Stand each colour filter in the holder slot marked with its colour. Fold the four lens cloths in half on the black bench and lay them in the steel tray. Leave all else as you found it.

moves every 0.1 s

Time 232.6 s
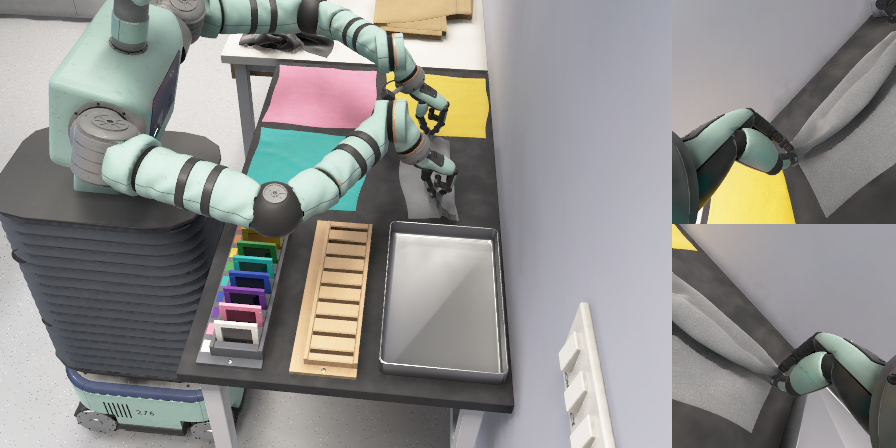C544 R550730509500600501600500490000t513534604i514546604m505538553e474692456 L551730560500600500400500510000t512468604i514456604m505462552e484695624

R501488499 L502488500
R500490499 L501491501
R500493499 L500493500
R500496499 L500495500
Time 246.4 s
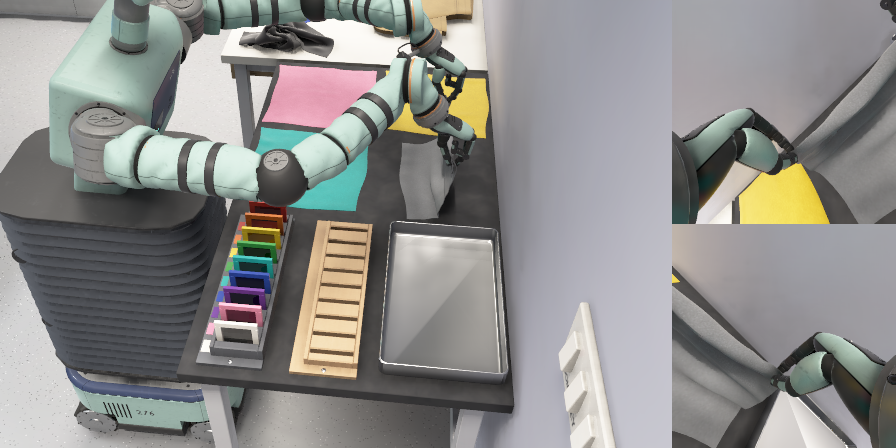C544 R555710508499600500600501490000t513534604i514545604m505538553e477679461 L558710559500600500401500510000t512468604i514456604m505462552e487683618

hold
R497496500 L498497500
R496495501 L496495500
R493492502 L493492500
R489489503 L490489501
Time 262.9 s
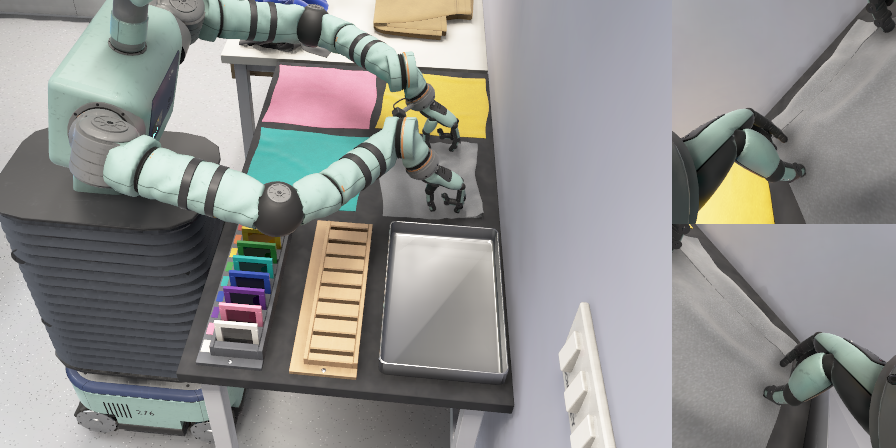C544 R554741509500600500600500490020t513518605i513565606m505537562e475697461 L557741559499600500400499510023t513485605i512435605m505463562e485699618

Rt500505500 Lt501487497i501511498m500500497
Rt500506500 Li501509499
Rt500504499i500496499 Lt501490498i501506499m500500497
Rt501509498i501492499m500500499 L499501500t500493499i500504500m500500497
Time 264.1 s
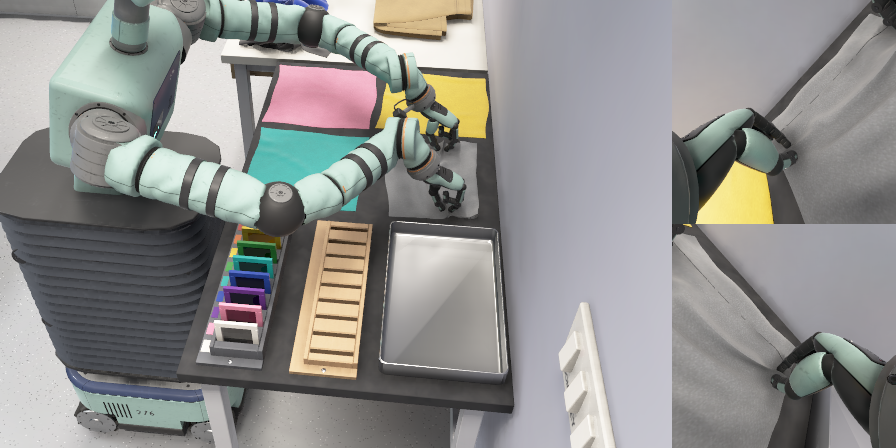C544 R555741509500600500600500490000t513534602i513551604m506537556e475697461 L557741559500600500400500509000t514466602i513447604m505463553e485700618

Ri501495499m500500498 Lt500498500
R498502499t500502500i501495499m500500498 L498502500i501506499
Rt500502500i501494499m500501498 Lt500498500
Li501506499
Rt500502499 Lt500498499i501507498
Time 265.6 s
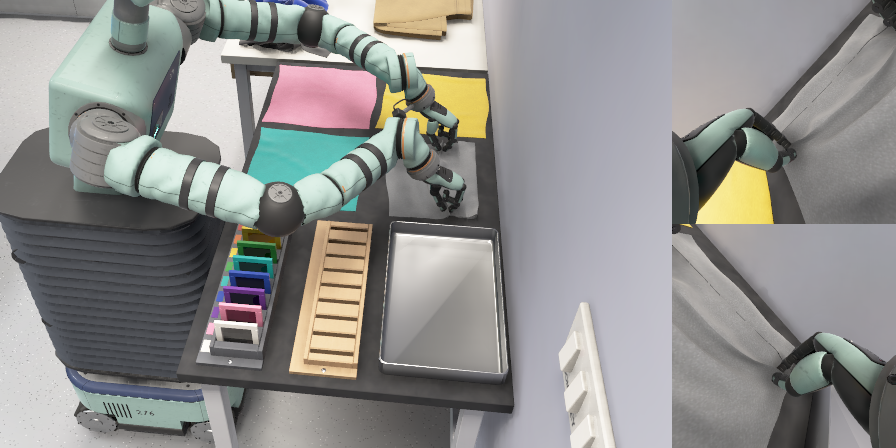C544 R555741509501600500600499490000t513537602i513550604m506538553e475697461 L557741559500600500400500509000t514463602i514450604m505462553e485700618

Lt500498499i501507498
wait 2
R498501499
R498500499 L498500500
R498498500 L498498500
R497495500 L498495500
R498491499 L498491500
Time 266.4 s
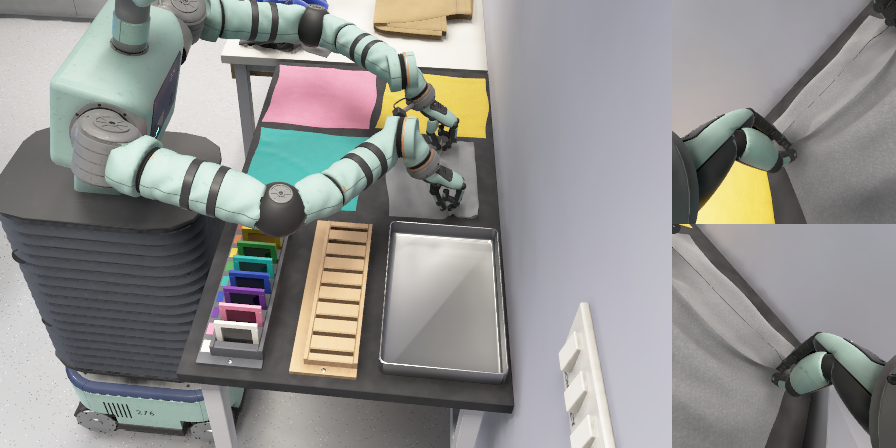C544 R555740509500600500600500490000t513536602i514549604m506538553e475696461 L557740559500600500400500510000t514464602i514451604m505462553e485699619

R498489500 L499489500
R498489500 L499489500
R499490500 L499489500
R499492500 L499491500
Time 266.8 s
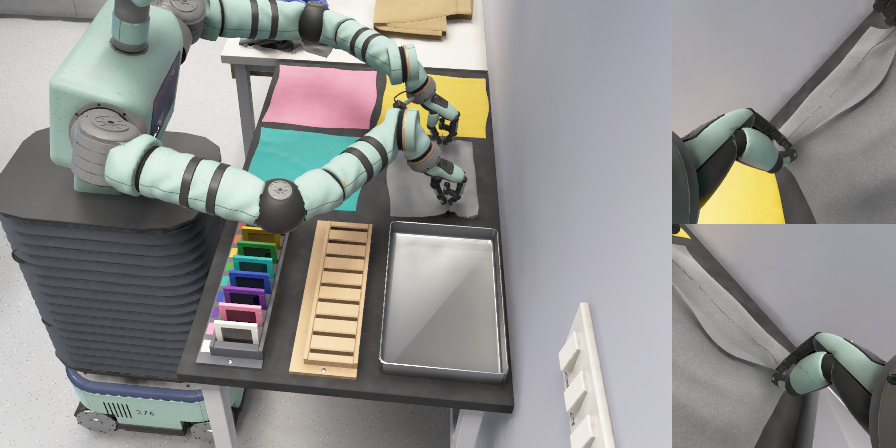C544 R555736509500600500600500490000t513536602i514549604m506538553e475694460 L557736559500600500400500510000t514464602i514451604m505462553e486697619

R499493499 L499493500
R499494499 L499494500
R498496500
L498497500
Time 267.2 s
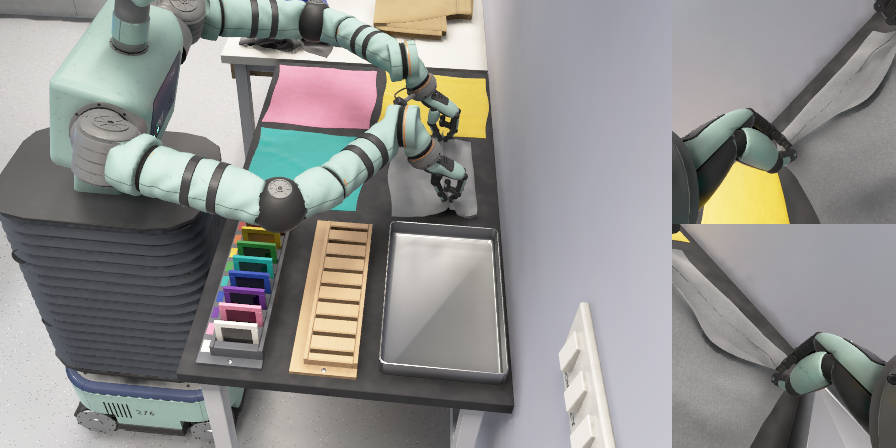C544 R554734509500600500600500490000t513536602i514549604m506538553e476693460 L557735559500600500400500510000t514464602i514451604m505462553e486696619

hold
hold
L499499499
hold
R499497500 L499497500
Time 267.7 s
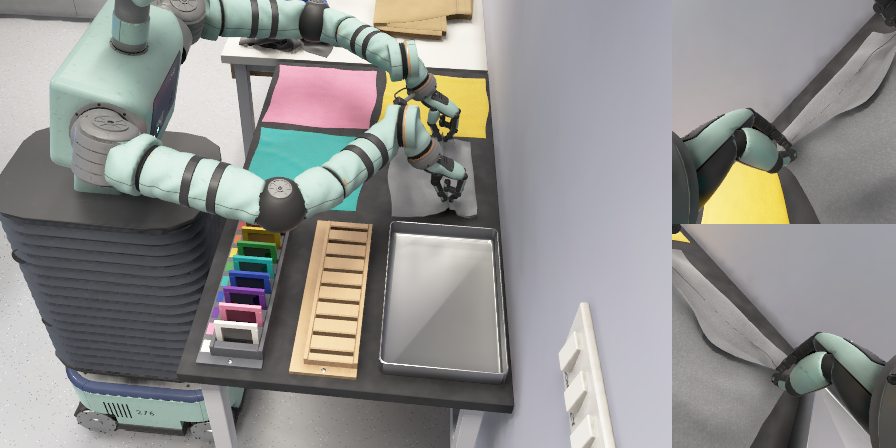C544 R555734509500600500600500490000t513536602i514549604m506538553e476693460 L557735559500600500400500510000t514464602i514451604m505462553e486696619

R499495500 L499495500
R499491500 L500491500
R500487499 L501487500
R501484499 L502484499
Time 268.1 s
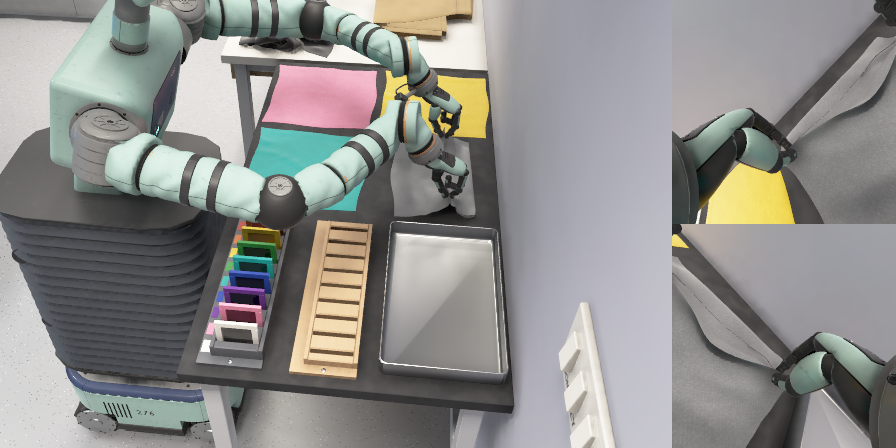C544 R555731509500600500600500490000t513536602i514549604m506538553e476692461 L558731559500600500400500510000t514464602i514451604m505462553e486695618

R501481499 L502481499
R500479499 L502480500
R500479499 L503479500
R501480500 L502479499
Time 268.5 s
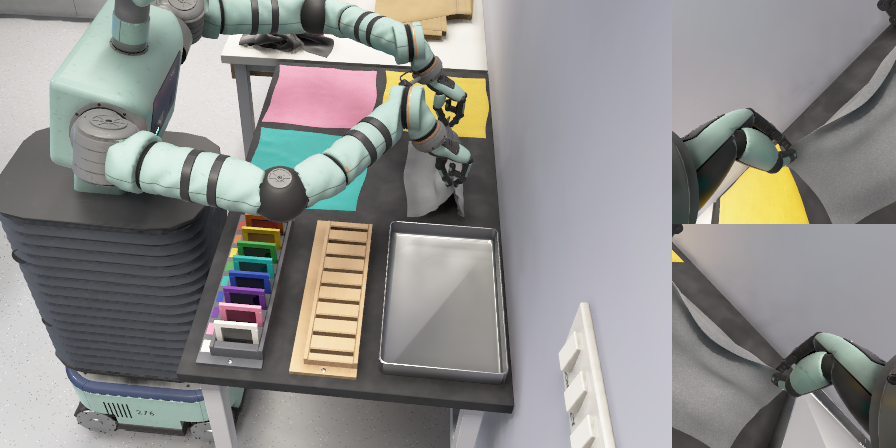C544 R556723509500600500600500491000t513536602i514548604m506538553e477688461 L559723558499600500400499510000t514464602i514452604m505462553e487691617

R501479500 L502478499
R501479499 L503479499
R501479499 L503479499500501499500
R500479500 L502480500
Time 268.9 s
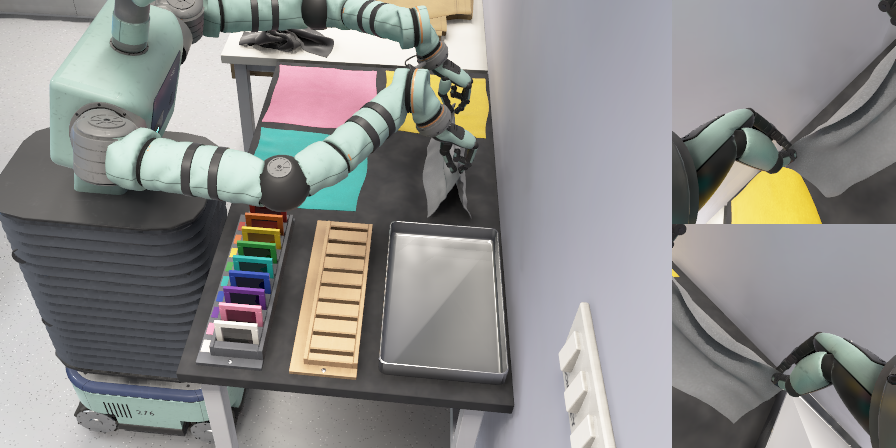C544 R557714509500600500600500491000t513536602i514548604m506538553e477683463 L561715558500600500401500510000t514464602i514452604m505462553e488686615

R500479500 L502480500t500496499
R500483500 L502482499
R500487499 L501486499
R500490499 L500490500
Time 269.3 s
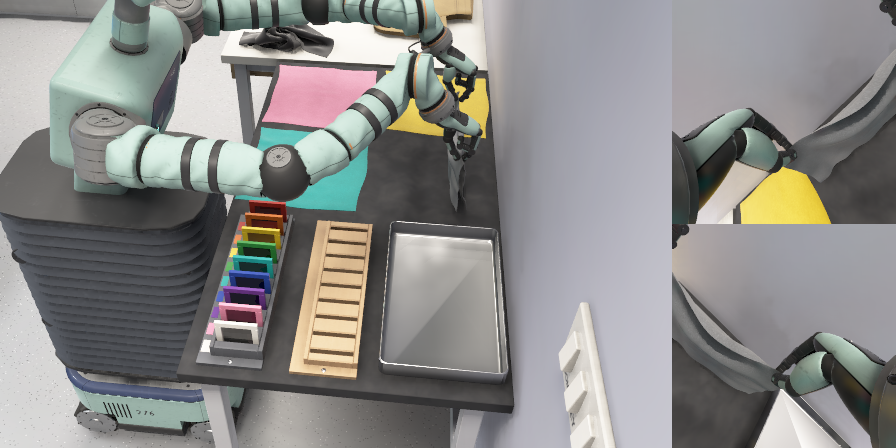C544 R558707509500600500600500490000t513536602i514548604m506538553e478679464 L563708558500600500401500510000t514464602i514452604m505462553e489682613

R499494500 L499493500
R498496500
hold
hold
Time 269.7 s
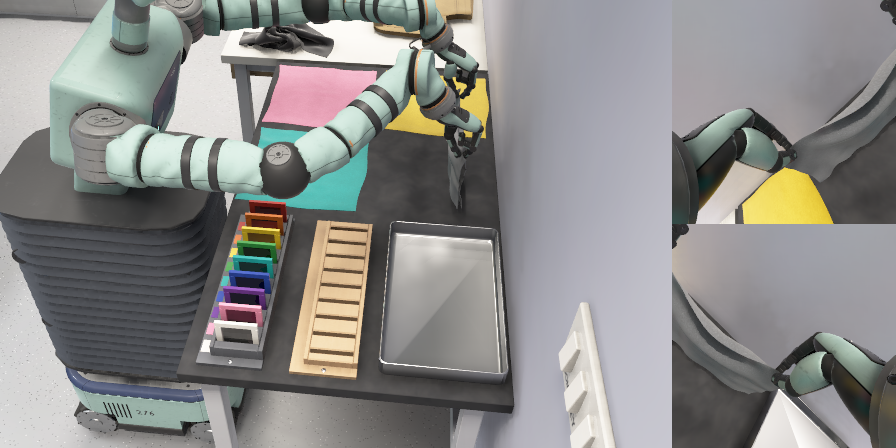C544 R558706509500600500600500490000t513536602i514548604m506538553e478679465 L563706558500600500401500510000t514464603i514452604m505462553e489682613

hold
hold
hold
hold
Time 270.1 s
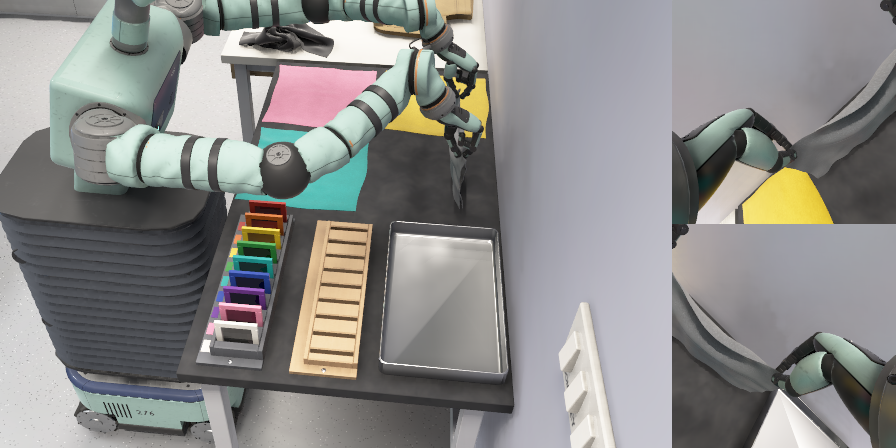C544 R558706509500600500600500490000t513536602i514548604m506538553e478679465 L563706558500600500401500510000t514464603i514452604m505462553e489682613

hold
hold
hold
hold
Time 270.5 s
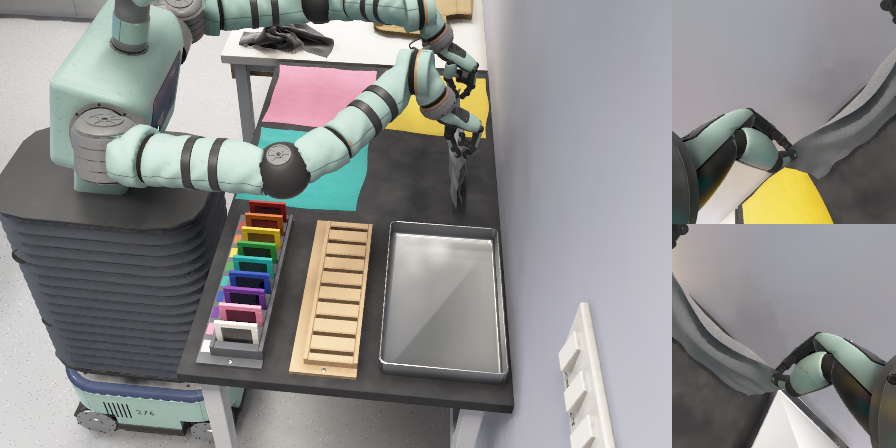C544 R558706509500600500600500490000t513536602i514548604m506538553e478679465 L563706558500600500401500510000t514464603i514452604m505462553e489682613

hold
hold
hold
hold
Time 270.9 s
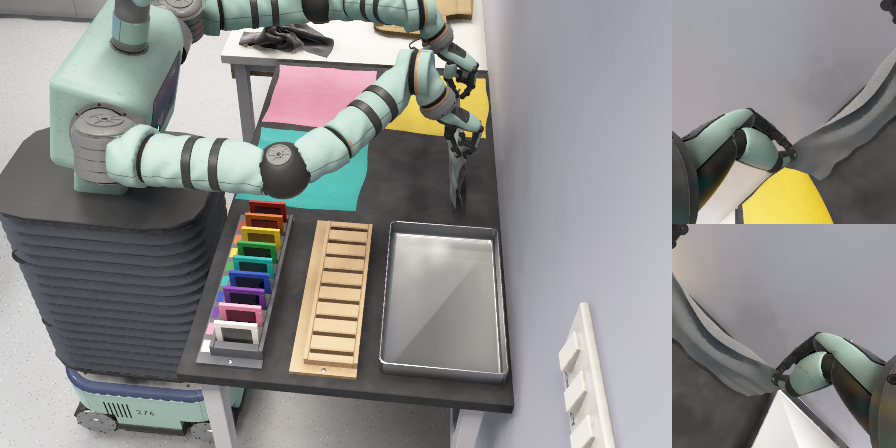C544 R558706509500600500600500490000t513536602i514548604m506538553e478679465 L563706558500600500401500510000t514464603i514452604m505462553e489682613

hold
hold
hold
hold
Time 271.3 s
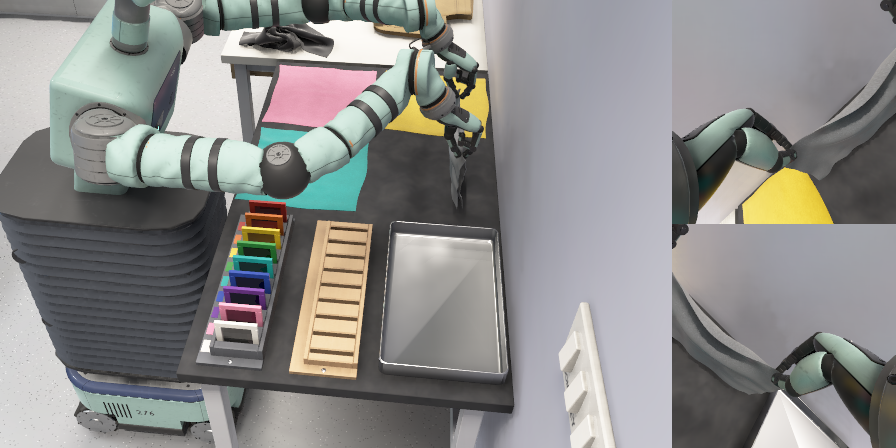C544 R558706509500600500600500490000t513536602i514548604m506538553e478679465 L563706558500600500401500510000t514464603i514452604m505462553e489682613

hold
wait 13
R498499500 L498499499
R496501500 L496500500
R493503501501500500500 L494503500
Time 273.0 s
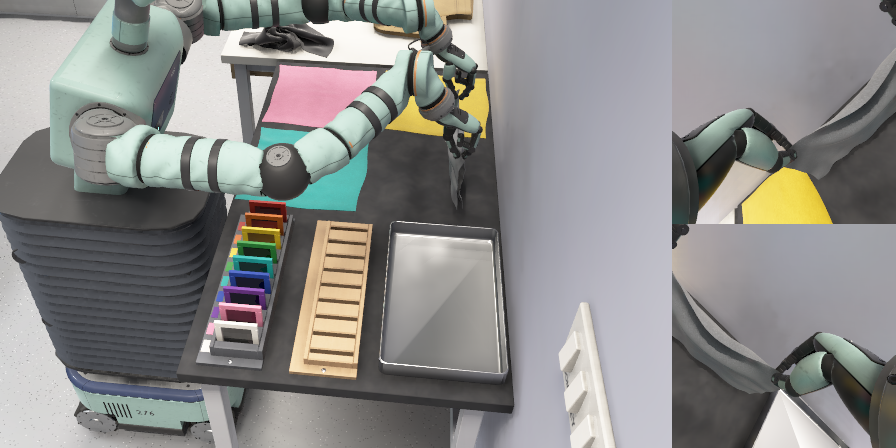C544 R557707509500600500600500491000t513536602i514548604m506538553e478679464 L562707558500600500401500511000t514464603i514452604m505462553e489682613

R491505501 L492505501500499500500
R489508500e498504493 L489507501
R488510501 L487509501
R486510502500500499500 L486509501
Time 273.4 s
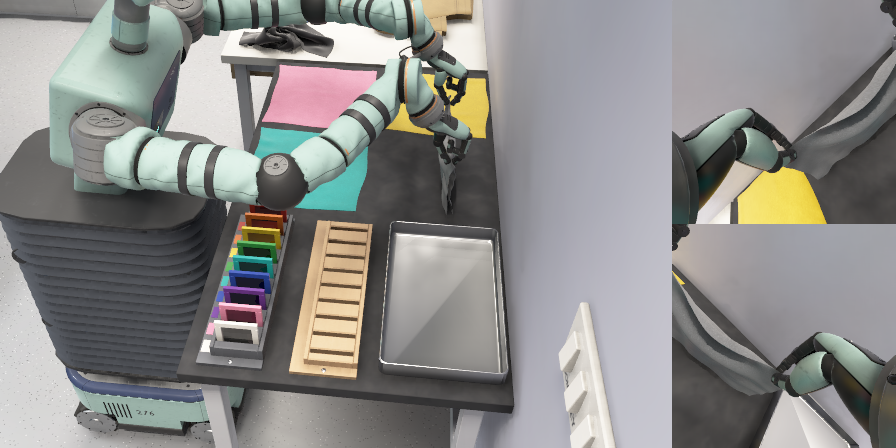C544 R553711509501600500600500490000t513536602i514548604m506538553e476681460 L558711558501600500400501510000t514464603i514452604m505462553e488684617

R486511501 L486510502500500500500
R486510501 L486510501500500499500
R486510501500500499500 L486510501
R486510501 L486510501500500499500
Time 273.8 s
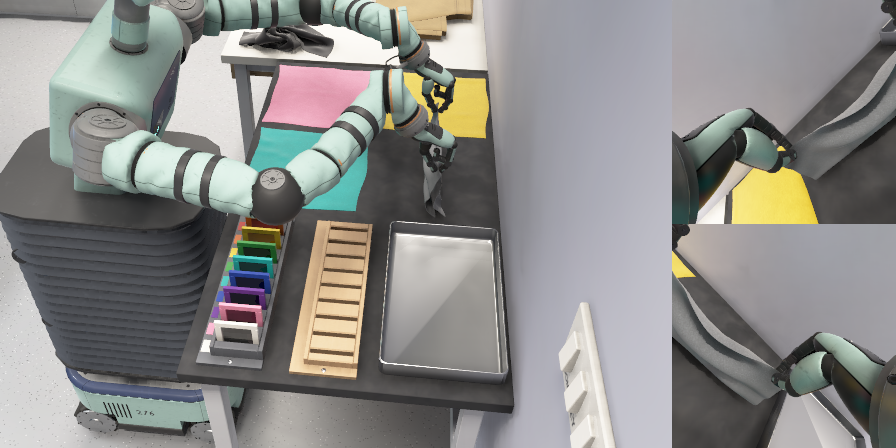C544 R547716510503600500600498490000t513536602i514548604m506538553e475684455 L552716559502600500400502509000t514464603i514452604m505462553e486687621

R486510501500500499500 L486511501
R487510501 L486510501500500499500
R487511502 L487510501
R486511501500500499500 L487510501499500499500
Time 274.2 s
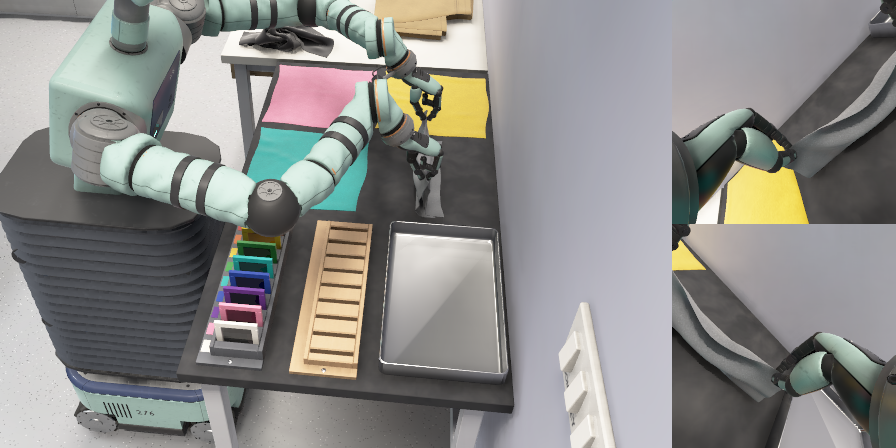C544 R542722511504600500599496490000t513536602i514548604m506538553e474688452 L547722559504600500401504510000t514464603i514452604m505462553e484690625

R486510501 L486510501
R486510501500500499500 L486509501500500499500e497503506
R486510501 L486510501
R486510501500500499500 L486510501500500499500
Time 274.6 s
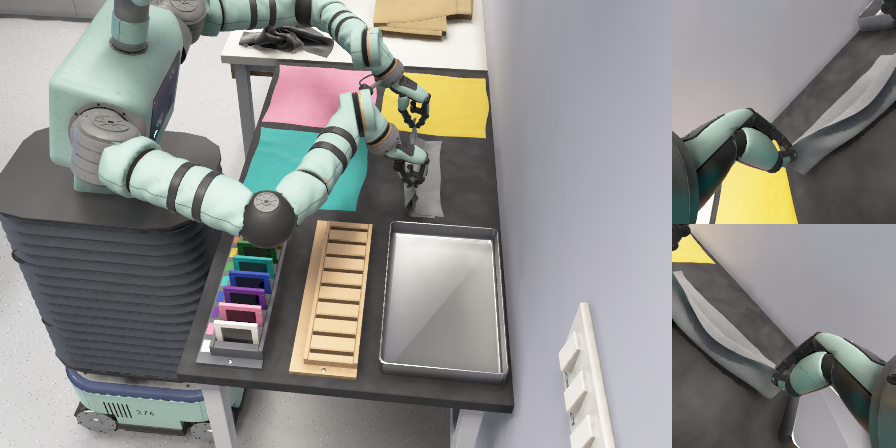C544 R536727511506600500599494490000t513536602i514548604m506538553e472691449 L541727560506600499401506509000t514464603i514452604m505462553e482692629

R487510501 L487510501
R487510501500500499500 L487510501500500499500
R486511501 L486510501
R486510502 L486511502
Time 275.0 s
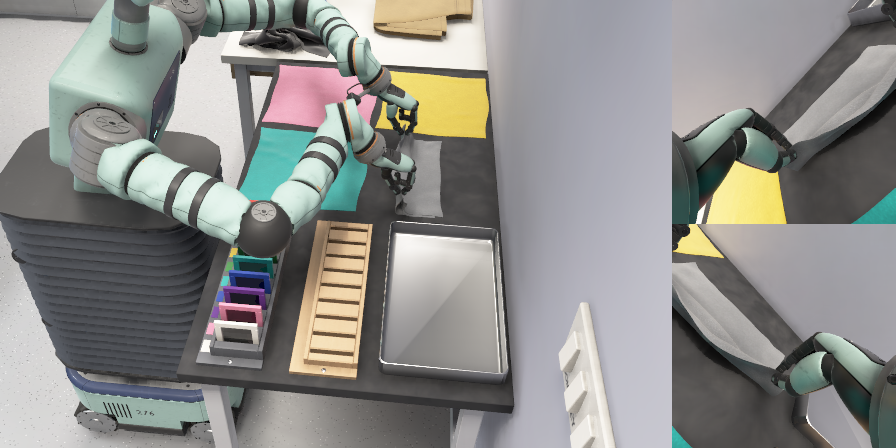C544 R530732512507600500599493490000t513536602i514548604m506538553e470694447 L535732560507600499401507509000t514464603i514452604m505462553e480695632

R486510502500500499500 L487510501500500499500
R487510501 L487510501
R487510501 L487510501
R489509501 L489508501
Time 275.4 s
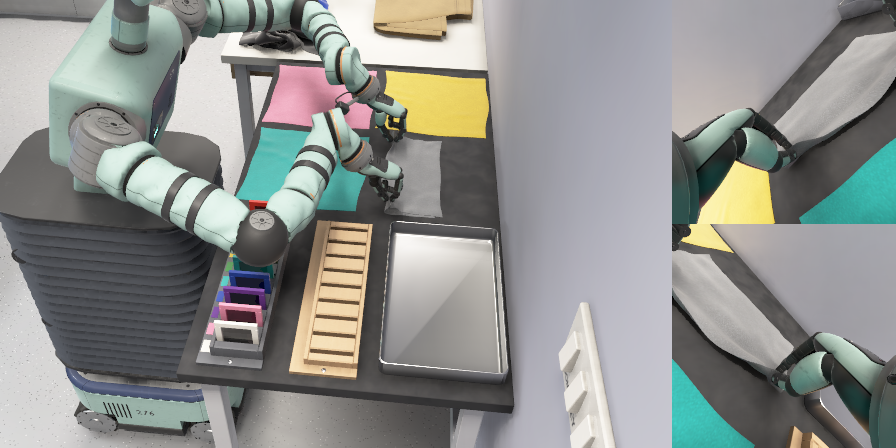C544 R525738512508600500599492490000t513536602i514548604m506538553e469697445 L530737561508600499401508509000t514464603i514452604m505462553e478698634

R491506501 L491506501
R493504500 L493504500
R496502500 L496502500
R498500500 L498500500
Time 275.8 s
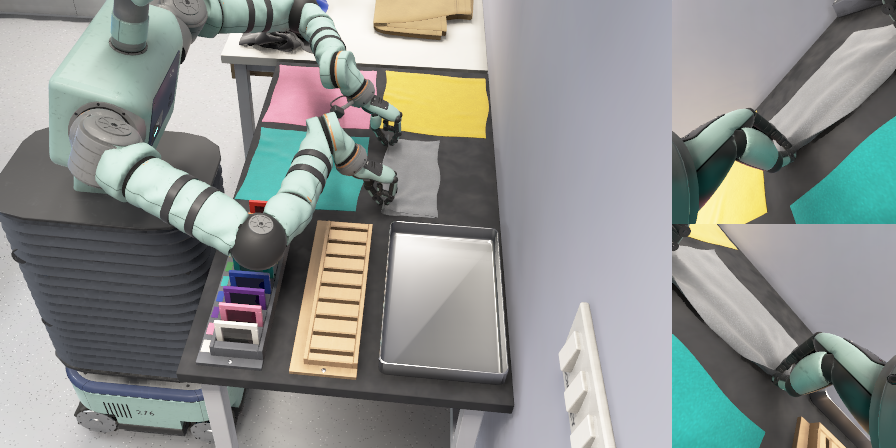C544 R523740512508600500599492490000t513536602i514548604m506538553e468699445 L528739561508600499401508509000t514464603i514452604m505462553e477700635

hold
R499498500500500499500 L499498499500500499500
hold
L498499500
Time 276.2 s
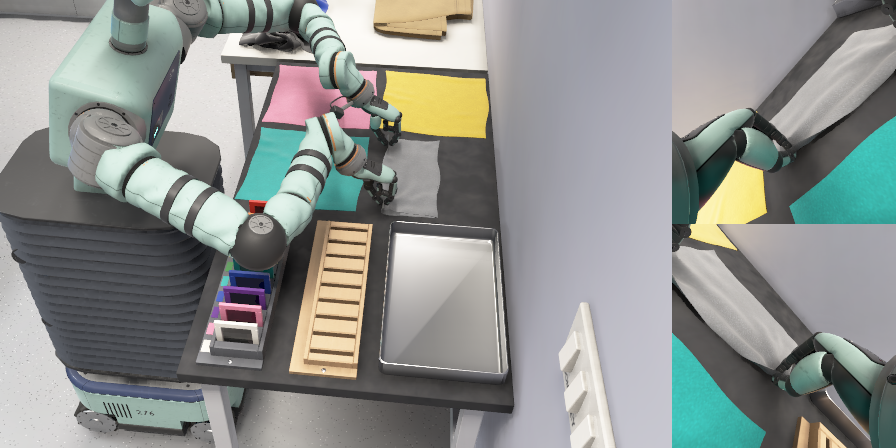C544 R523740512509600500599491490000t513536602i514548604m506538553e468699445 L528739561509600499401509509000t514464603i514452604m505462553e477700635

hold
Rt500498500i500499499m500500502 L499498500t500501500i500501500m500500502
R499497500t499488502i499507501m500500504 L499496500t499511502i499493501m500501506
Rt499482502i499513501m500498507 Lt499517502i499488501
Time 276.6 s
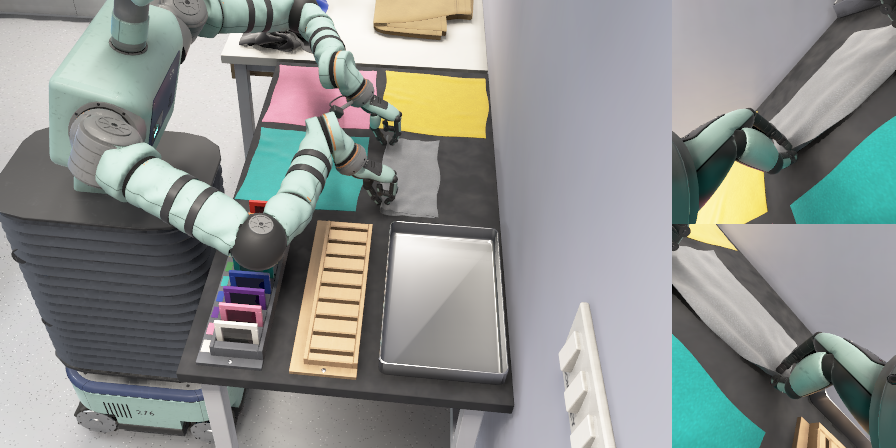C544 R523739512509600500599491490002t513530603i513552604m506537556e468699445 L528739561509600499401509509001t513470604i513448605m505463556e477700636

R499496500m500499507 L499496499t499516501i499488501m500500507
R499495500 L499495499
R499494500t500496500m500501503 L499494500m500500503
R498493500 L499493500
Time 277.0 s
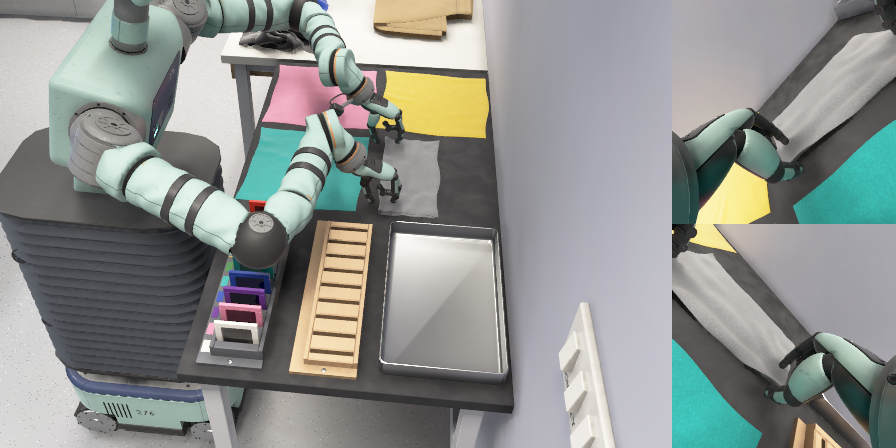C544 R523738513509600500599491490018t512518604i513561605m506537562e468698445 L528737561509600499401509509018t512482604i513439605m505463562e477699635

R498492499 L499491500
R499490499 L499490500
R499489500 L499489500
R499490500 L499490500
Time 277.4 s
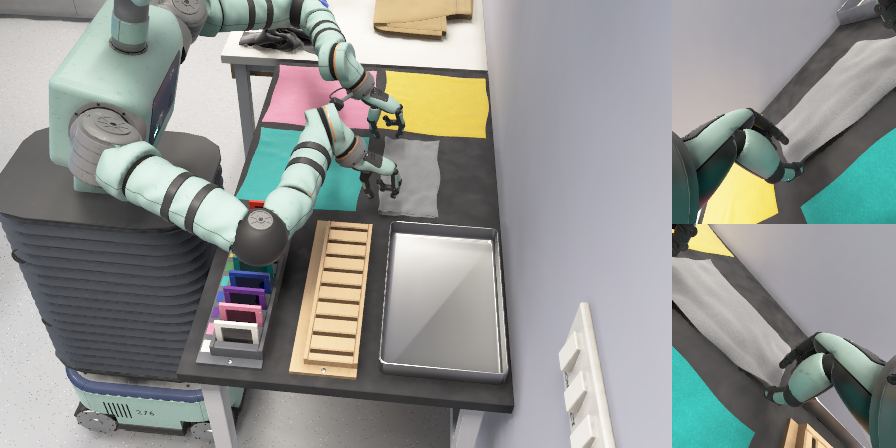C544 R523734512509600500599491490019t512518604i513561605m506537562e469696444 L528734561509600499401509509019t512483604i513439605m505464562e478697636

R499492500 L499492500
R499495500 L499495500
R499497500 L499497500
hold
hold
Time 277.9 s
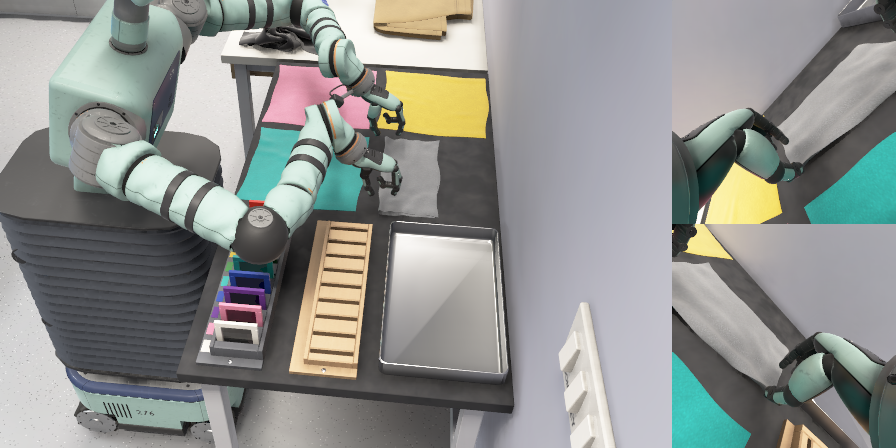C544 R523733512509600500599491490019t512518604i513561605m506537562e469695444 L528732561509600499401509509019t512483604i513439605m505464562e478696636

R499500500 L499500500
R499503500 L499502500
R500506500499501500500 L500506500
R500509500 L501510500
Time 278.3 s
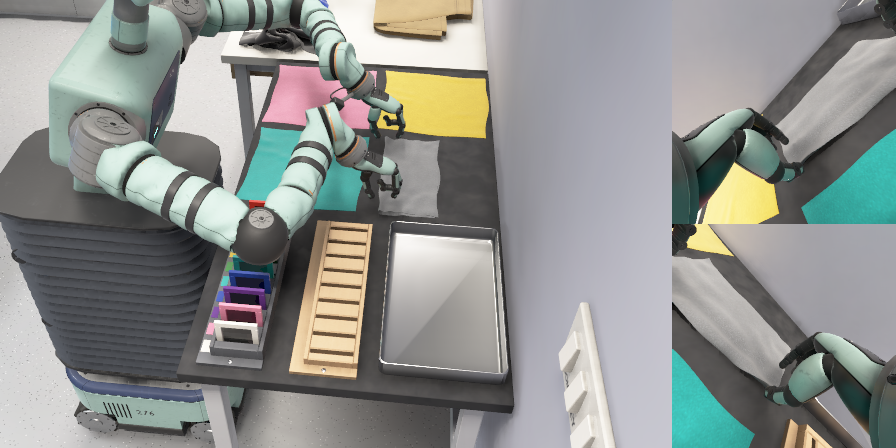C544 R523735513509600499599491490019t512518604i513561605m506537562e469696445 L528735561509600499401509509019t512483604i513439605m505464562e478697636

R501510500 L501511500
R501510500 L500510500
R500507500e500502502 L500507500500501500500
R499503500 L500504499
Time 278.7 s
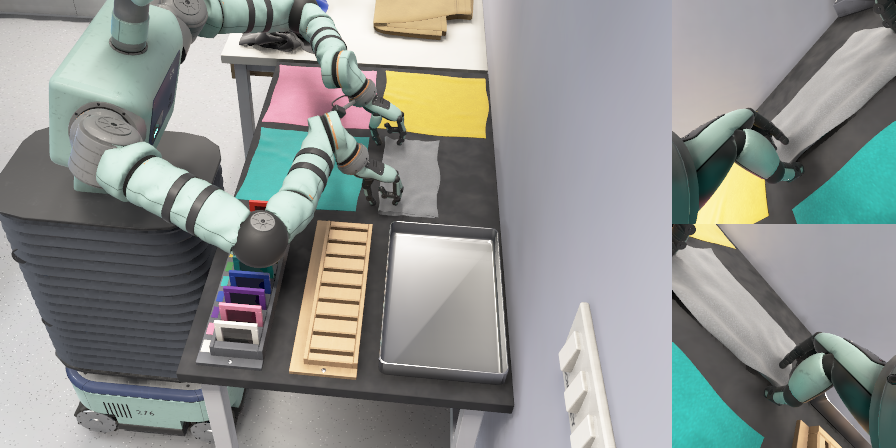C544 R524739513509600499599491490019t512518604i513561605m506537562e469698445 L529739561508600499401509510019t512483604i513439605m505464562e477700635

R499500500500500500500
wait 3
R499499500
L499499500
R499499500 L499500500
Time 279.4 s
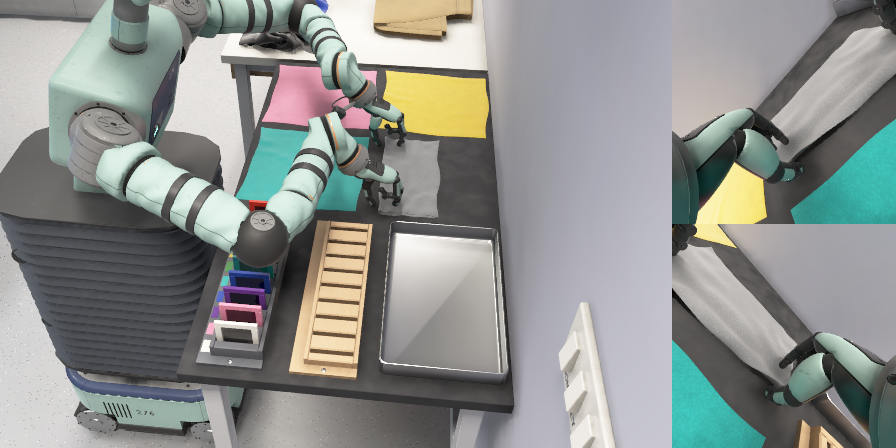C544 R524740513509600499599491490019t512518604i513561605m506537562e469698446 L529740561509600499401509510019t512483604i513439605m505464562e477700635

R499499500 L499501500
R499500500 L499501500
hold
L499501500
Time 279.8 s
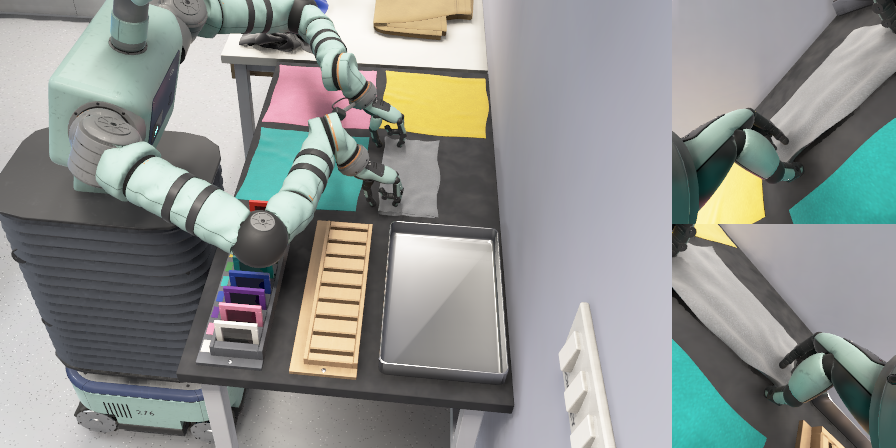C544 R524740513509600499599491490019t512518604i513561605m506537562e469699446 L529741561509600499401509510019t512483604i513439605m505464562e477701635

hold
R499500500 L499500500t501500501
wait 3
Rt501502500i500499500 Lt501497500i500503500
Rt501504500i500497500 Lt500495500i500505500
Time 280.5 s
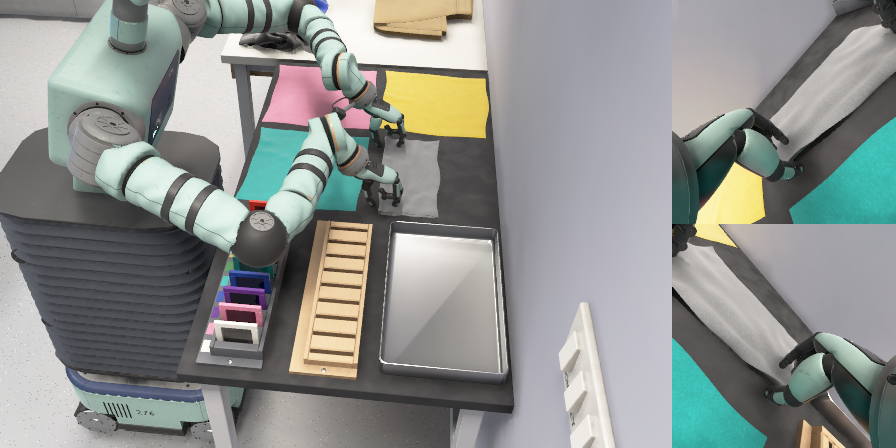C544 R524740513509600499599491490018t512518604i513561605m506537562e469699446 L529741561508600499401508510018t512482605i513439605m505464562e477701635

Lt500494500i500505500
Rt501504500i500496500 Lt500494500i500505500
Rt500504500 Lt500493499i500505500
Rt500505500i500497500 Lt500492499i500505500
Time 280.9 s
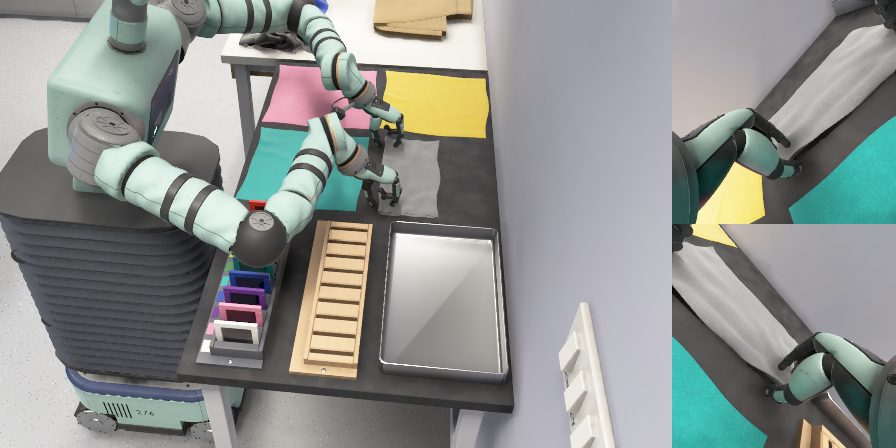C544 R524740513509600499599491490015t512520605i513557605m506537562e469699446 L529740561508600499401508510013t512480605i513445605m505464562e477701635

Ri500497500 Lt501492499i501505500
Rt501506500i500497501 L500500500i501506500
Rt501506500i500497501 Lt501494500i501506500
Rt500507499i500495500 Lt500494500i500506500
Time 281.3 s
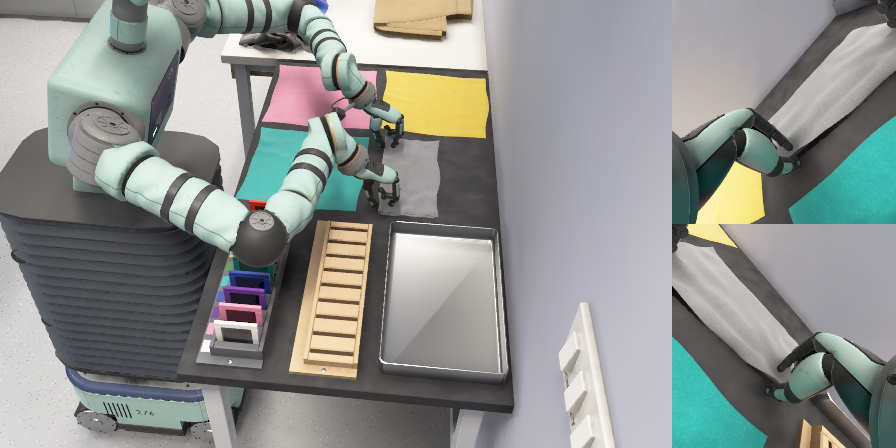C544 R524740513508600499599492490012t512521605i513554606m506537562e469699446 L529741561508600499401508510004t512474605i514452606m505464562e477701635

Rt500508499i500493499 Lt500494500i500506500
Rt500507500i500493500 Lt501492499i501506499
Rt500505500i500495500 Lt500491499i501507498
Rt501506500i501494500 Lt500492499
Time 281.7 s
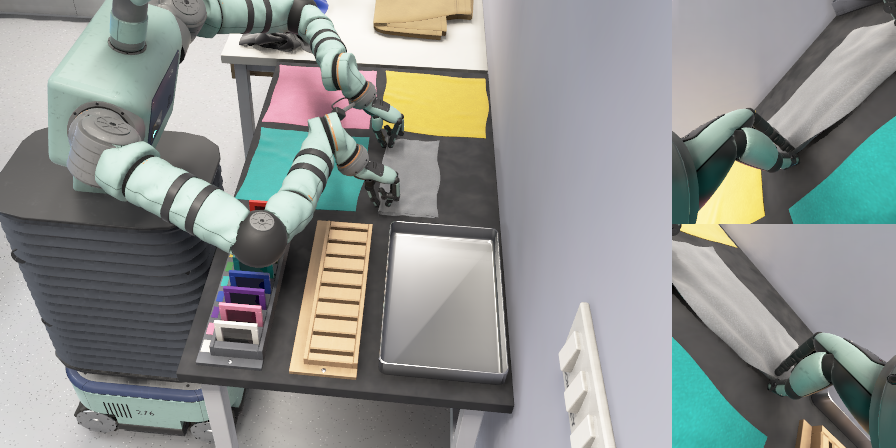C544 R524740513509600499599491490002t512527605i513547606m506537562e469699446 L529741561508600499401508510000t513470605i514457605m505464562e477701635

Rt501508499i501494499 Lt500492499
Rt500508499i501494499 Lt501494498i501504499
Rt500507499i501495498 L500501500t501489496i501508497m500500499
Rt500508499 Lt501485495i502513495m500500497
